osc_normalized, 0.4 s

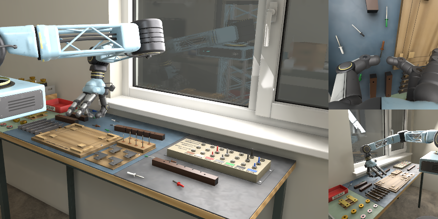R 613 129 41, -25 -11 -96, -97 3 25, 15, tips 0 -20 158, 30 125 157, 0 18 160, -30 124 157. Camera -449 -945 509, 80 53 -27, 55 -83 2

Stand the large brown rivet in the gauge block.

[0.001, 0.002, -0.015, 0.019, 0.004, 0.076, 0.81, 0.000, 0.000, 0.000, 0.000, 0.000, 0.000, 0.000, 0.000, 0.000, 0.000, 0.000, 0.000]
